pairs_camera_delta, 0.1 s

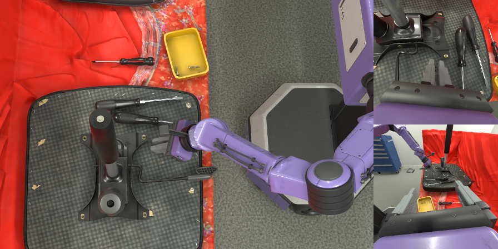R -39 -458 1551, -9 99 -11, -97 -11 -22, 94. L -76 56 1572, -66 16 74, 21 -90 38, 11. Camera 1609, 5 -36 -93

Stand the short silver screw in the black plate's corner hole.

R: position x=+0 y=+0 z=+0 | L: position x=+7 y=-9 z=-1 rotation rx=+1.4 ry=-9.7 rz=+7.7 grip=-6
